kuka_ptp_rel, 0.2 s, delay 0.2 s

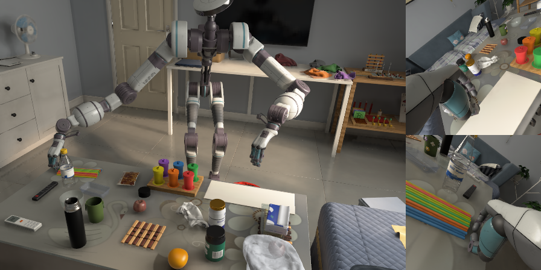R joints 33 41 34 47 67 -46 -53, 498 -899 8, 7 -1 -100, 96 -26 7, 0, tips 24 45 133, 27 72 135, 9 54 93. L joints 75 45 -51 92 62 -55 -6, 799 209 219, 0 0 -100, -77 64 0, 21, tips 21 -37 153, 30 -79 155, 6 -79 155. Torso joints 348. Camera 2145 -167 967, -91 7 -41, 6 100 3

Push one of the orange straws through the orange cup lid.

R: PTP_REL {A1 0.53, A2 0.08, A3 -0.14, A4 -0.81, A5 0.13, A6 0.12, A7 -0.56}
R: GRIP(0.1)
L: PTP_REL {A1 0.03, A2 -0.06, A3 -0.02, A4 -0.07, A5 -0.01, A6 -0.02, A7 -0.02}
L: GRIP(21.7)
